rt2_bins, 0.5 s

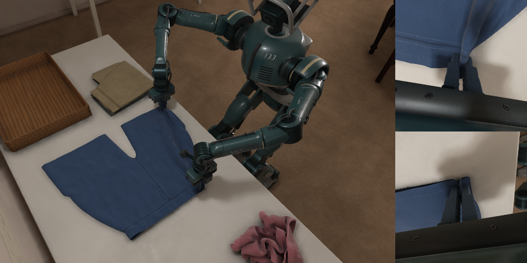R 476 -210 795, 2 0 -100, -100 0 -2, 5. L 598 221 796, 1 -1 -100, -100 0 -1, 7. Base. Camera 1025 701 1886, -41 -49 -77, -78 62 2

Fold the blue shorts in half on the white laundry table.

0 119 128 147 128 128 128 240 118 127 148 128 128 128 240 128 128 128
